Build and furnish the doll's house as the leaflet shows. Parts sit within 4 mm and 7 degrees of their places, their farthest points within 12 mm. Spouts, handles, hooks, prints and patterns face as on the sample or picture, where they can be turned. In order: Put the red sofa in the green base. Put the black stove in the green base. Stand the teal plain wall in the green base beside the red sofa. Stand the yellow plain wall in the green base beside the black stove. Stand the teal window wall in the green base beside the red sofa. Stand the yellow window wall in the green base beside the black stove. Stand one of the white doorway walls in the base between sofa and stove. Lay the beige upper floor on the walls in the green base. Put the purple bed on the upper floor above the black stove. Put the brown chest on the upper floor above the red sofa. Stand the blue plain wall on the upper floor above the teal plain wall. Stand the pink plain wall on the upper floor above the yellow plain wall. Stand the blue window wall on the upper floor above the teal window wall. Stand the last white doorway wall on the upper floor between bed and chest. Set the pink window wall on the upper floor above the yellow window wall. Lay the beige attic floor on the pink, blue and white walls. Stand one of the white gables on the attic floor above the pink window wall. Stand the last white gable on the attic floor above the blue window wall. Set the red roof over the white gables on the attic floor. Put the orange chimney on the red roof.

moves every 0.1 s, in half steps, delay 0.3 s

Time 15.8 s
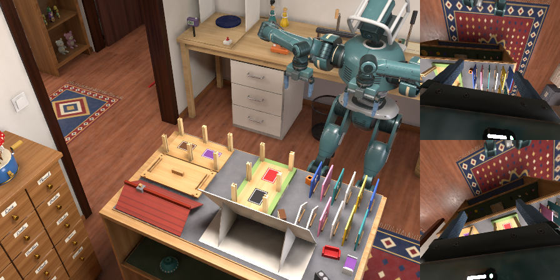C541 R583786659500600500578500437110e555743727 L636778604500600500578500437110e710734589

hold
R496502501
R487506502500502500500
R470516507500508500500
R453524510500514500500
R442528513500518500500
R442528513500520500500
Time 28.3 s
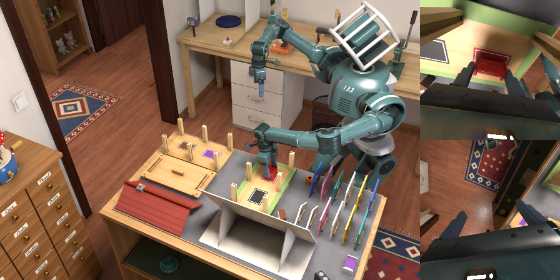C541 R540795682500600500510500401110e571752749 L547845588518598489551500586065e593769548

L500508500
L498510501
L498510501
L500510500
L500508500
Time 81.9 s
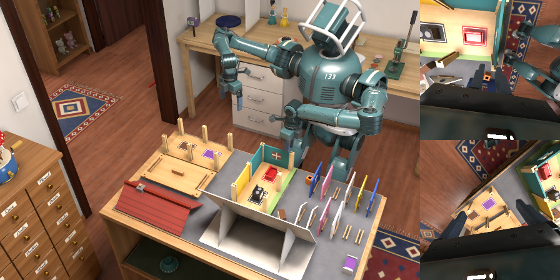C541 R505785641500600500558500419110e499742715 L567817592496600502565501576024e629747548

L549502459507536502500
L547502460507536502500
L547502460507536502500
L549500459507536502500
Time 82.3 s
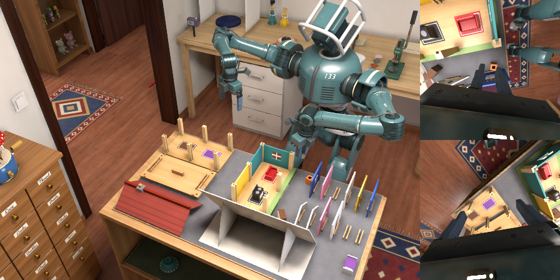C541 R505785641500600500558500419110e499742715 L577817582494599508583501556024e647750543

L549500459508536501500
L549500459508536501500
L551502457508536501500e550506510
L551502457508538501500
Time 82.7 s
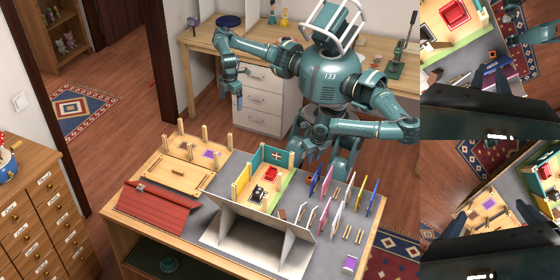C541 R505785641500600500558500419110e499742715 L588817573495599515595500531024e663755543

L549500459507538500500
L551500457507536500500
L552500459507536500500
L552502459506538498500
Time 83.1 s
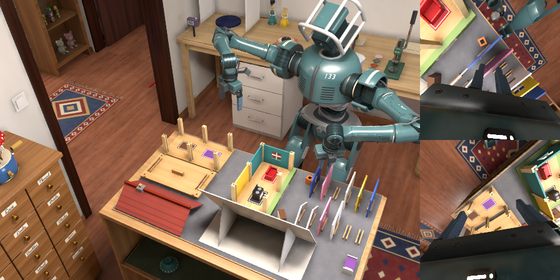C541 R505785641500600500558500419110e499742715 L599817564499597522600500504024e675757545

L552502456508538497500
L557504453508536497500
L567508445506534498500
L569516449505528496500
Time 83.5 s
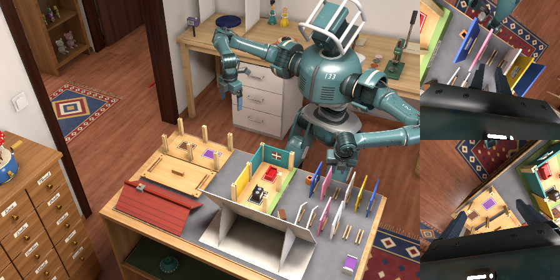C541 R505785641500600500558500419110e499742715 L610817555507596527597500477024e682760547

L559526459503518498500
L542530473502510499500
L522530493
L508522504
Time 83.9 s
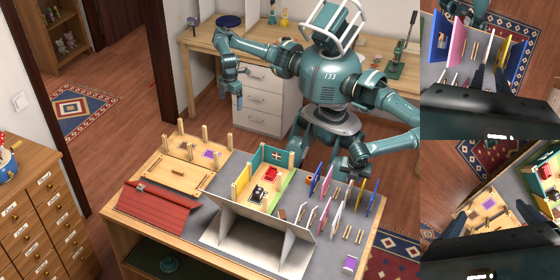C541 R505785641500600500558500419110e499742715 L624819544516594529589500454024e688762549

hold
hold
hold
L502512503
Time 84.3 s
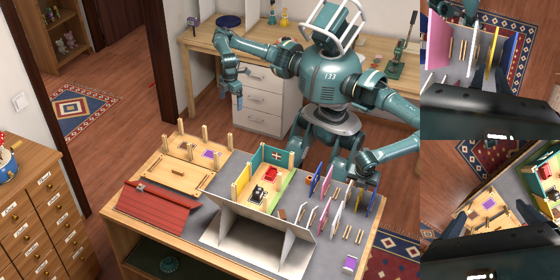C541 R505785641500600500558500419110e499742715 L631825541518594530587500450024e691764551

L503524508
L507538512e505500506
L509546516
L507538512
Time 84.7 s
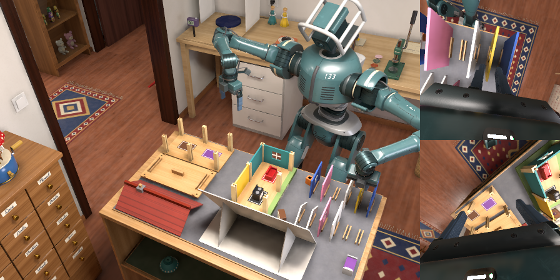C541 R505785641500600500558500419110e499742715 L631826541517594529587500450024e691764551

L505526506
L502512503
hold
hold
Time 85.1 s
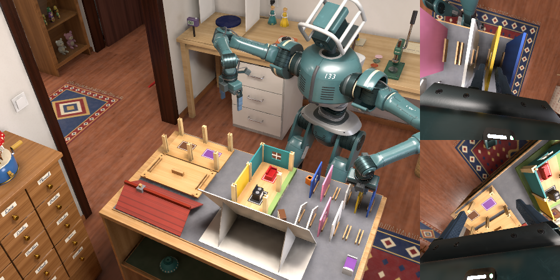C541 R505785641500600500558500419110e499742715 L632835544518594529587500450024e692765551

L500500500500498500476
hold
hold
hold
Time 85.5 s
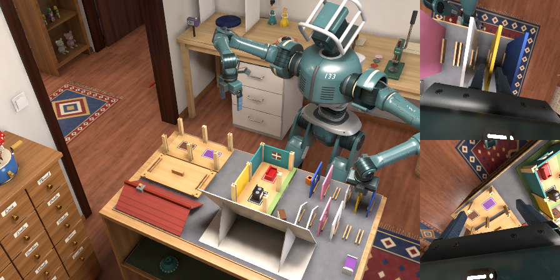C541 R505785641500600500558500419110e499742715 L633836544517594529587500450024e692765552

hold
hold
L500498500
L500486500
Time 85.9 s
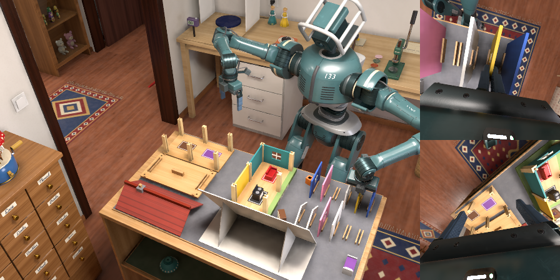C541 R505785641500600500558500419110e499742715 L633836544517594530587500451006e693765552

L500472500
L498454501
L496434501500498500500
L488414501500490500500
L478404501500482500500
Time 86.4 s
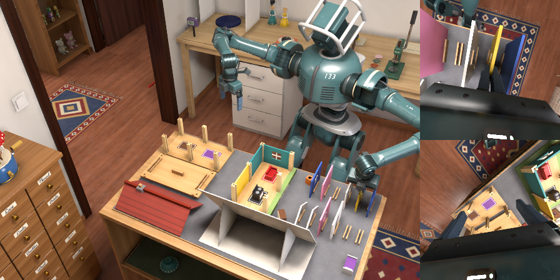C541 R505785641500600500558500419110e499742715 L633832544517594530587500451005e693765552

L464404502500474500500
L448414501502468499500e469470485
L436432501502466499500
L428450501500464500500
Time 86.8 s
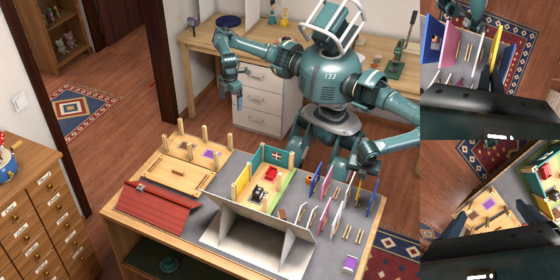C541 R505785641500600500558500419110e499742715 L629813544514594530592500460005e694762552

L423466500501462502500
L416478498501462502500
L413488497500462500500
L412494498498464501500
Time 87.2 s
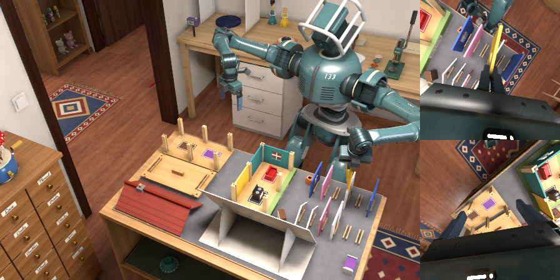C541 R505785641500600500558500419110e499742715 L615800545505594533599499485005e685756548

L412496498498464501500
L413496497500462500500
L412496496500462500500
L412496496498462501500e440482497
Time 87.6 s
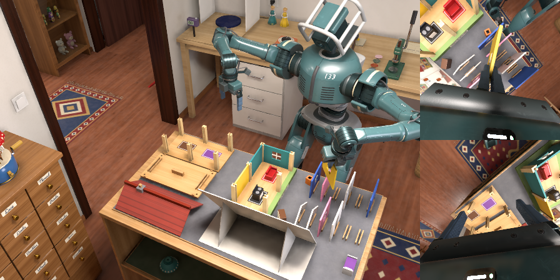C541 R505785641500600500558500419110e499742715 L595797544496594533599500513005e673753545

L412496496498462501500
L413494497498464501500
L413494497500464500500
L414494494501462502500
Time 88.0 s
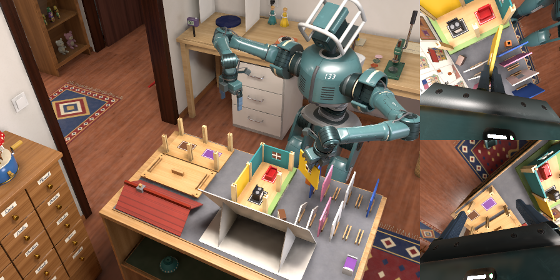C541 R505785641500600500558500419110e499742715 L576796543486594530591500541005e659750543

L414496494500462503500
L411496494498462501500
L405498493500464500500
L401500494500466500500
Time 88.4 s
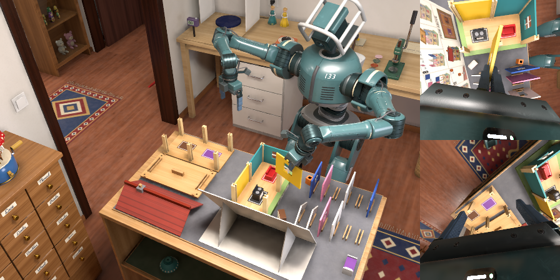C541 R505785641500600500558500419110e499742715 L557795542478594526576500565005e645748544

L399504495500474500500
L408508496498482501500
L430516497498488501500
L455520496
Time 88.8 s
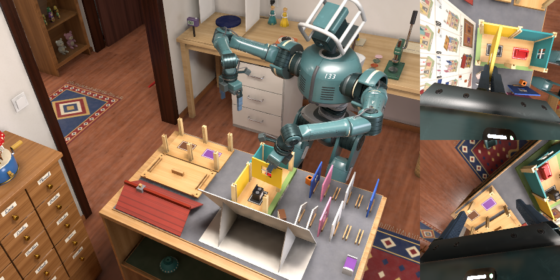C541 R505785641500600500558500419110e499742715 L536795541472594519556500583005e627747549

L478524497
L492522499
L499514498
L500506500
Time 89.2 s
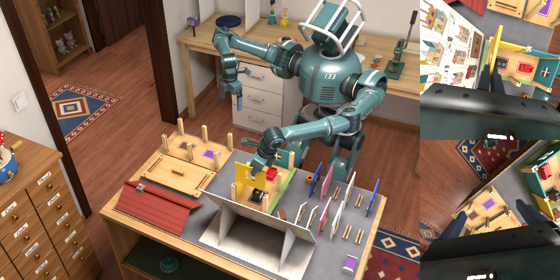C541 R505785641500600500558500419110e499742715 L522799541471594517550500586005e610750557

hold
hold
hold
L502500499
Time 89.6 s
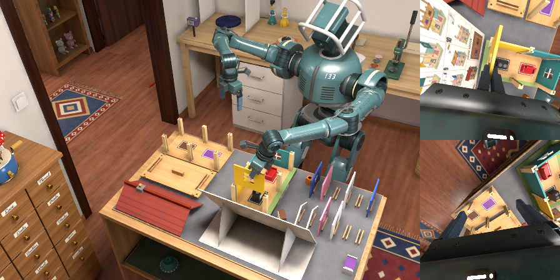C541 R505785641500600500558500419110e499742715 L522801541471594516550501586005e609752557

L502504499
L502508499500498500500
L500510500
L502510499
L502510499
L500510500
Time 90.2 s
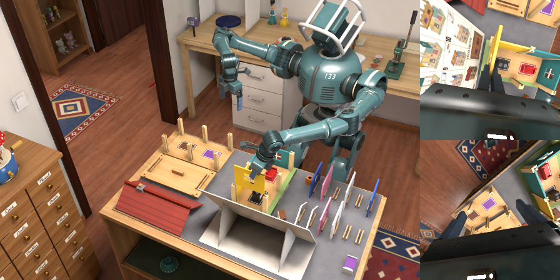C541 R505785641500600500558500419110e499742715 L522802540471594516550501587005e609753557

L500510500
L500508500
L500504500
L500502500
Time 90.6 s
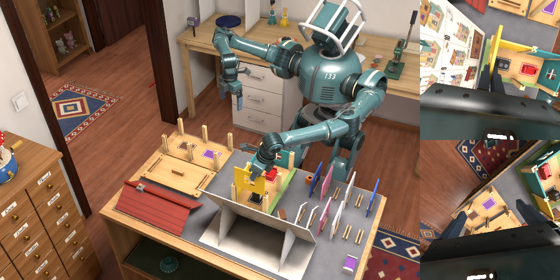C541 R505785641500600500558500419110e499742715 L522804540471594516550501587005e610754556

hold
hold
hold
L500510500
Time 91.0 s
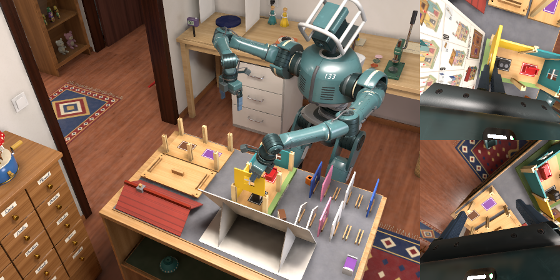C541 R505785641500600500558500419110e499742715 L522806540471594516550501587005e610754556

L500522500
L499542498
L499558498
L499570498
L499572498
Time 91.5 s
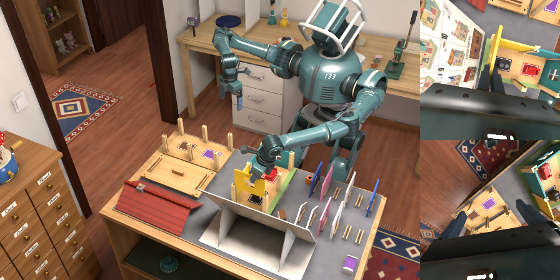C541 R505785641500600500558500419110e499742715 L522808540471594516550501587005e610755556

L499564498e497526502
L499552498
L499536498
L499522498
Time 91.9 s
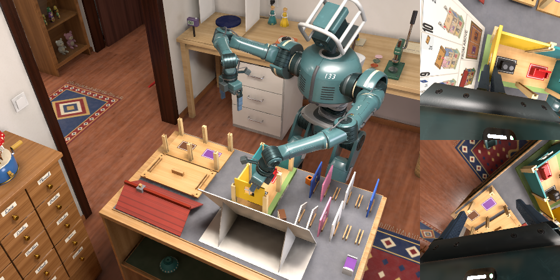C541 R505785641500600500558500419110e499742715 L522822540471594516550500587005e609762556

hold
L500502497500498500500
hold
hold
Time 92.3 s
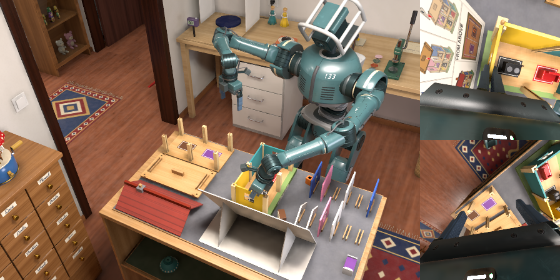C541 R505785641500600500558500419110e499742715 L522830541471594516550501587005e609766556

L500500497500500500519
hold
hold
hold
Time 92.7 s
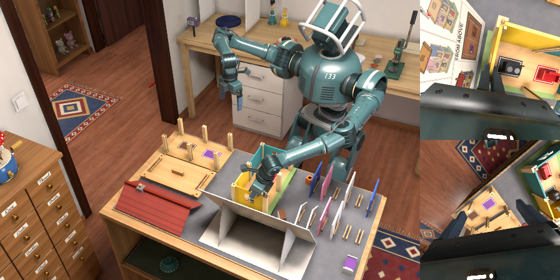C541 R505785641500600500558500419110e499742715 L522831541470594516550501587005e609766556

L500498503
L503488500
L509474496
L516456491
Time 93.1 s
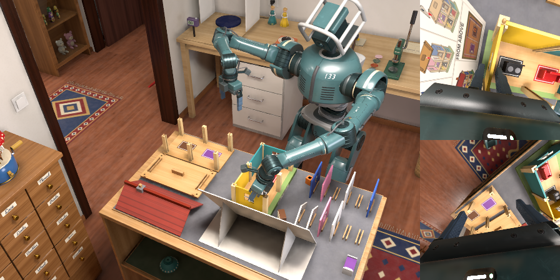C541 R505785641500600500558500419110e499742715 L522831540470594516550501587024e609766556

L524442492
L548448497499506498500
L571462505498512497500
L584480510496522495500
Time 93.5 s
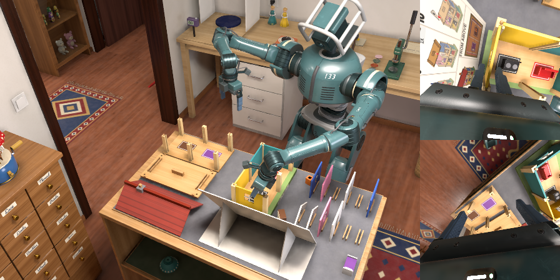C541 R505785641500600500558500419110e499742715 L525824539470594516550501587024e611763554

L590490513498532494500
L581498515497536492500
L571500512495536494500
L566502511495536494500e543488491
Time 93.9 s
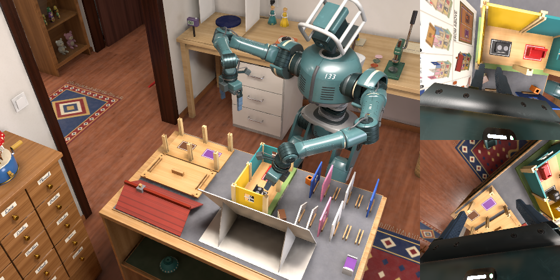C541 R505785641500600500558500419110e499742715 L540816540475595517560501580024e625756547

L566502511495536494500
L566502511494536495500
L566502511494536495500
L564502509494536495500
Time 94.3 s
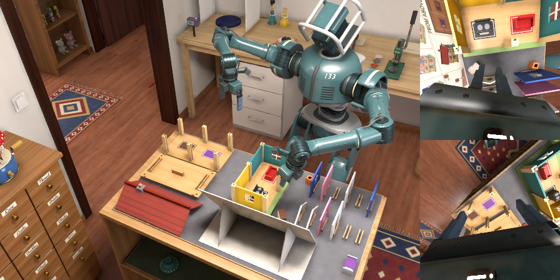C541 R505785641500600500558500419110e499742715 L556816543484597520579501561024e637754544

L564502509494536495500
L564502509492536496500
L564502509493536498500
L564502509493536498500
